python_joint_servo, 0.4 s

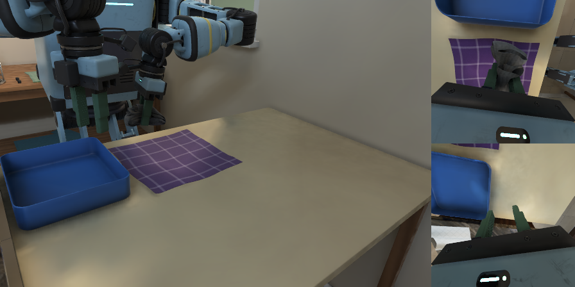R joints 108 28 -82 70 87 -96 -71, 597 -197 1031, 0 1 -100, 92 39 1, 40. L joints 102 21 -96 111 83 -73 -8, 383 -5 931, -2 -21 -98, -99 14 -1, 23. Torso joints 467. Base. Camera 1143 -339 1246, -71 56 -42, 59 80 5
right.servo_j([1.884, 0.489, -1.439, 1.229, 1.522, -1.676, -1.234])
right.gripper.move(0.040)
left.servo_j([1.788, 0.368, -1.674, 1.937, 1.445, -1.267, -0.137])
left.gripper.move(0.023)
torso.move(0.467)
base.move(0.000, 0.000, 0.000)

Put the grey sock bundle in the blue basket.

right.servo_j([1.885, 0.490, -1.438, 1.231, 1.522, -1.676, -1.233])
left.servo_j([1.761, 0.059, -1.647, 1.668, 1.425, -1.247, -0.023])
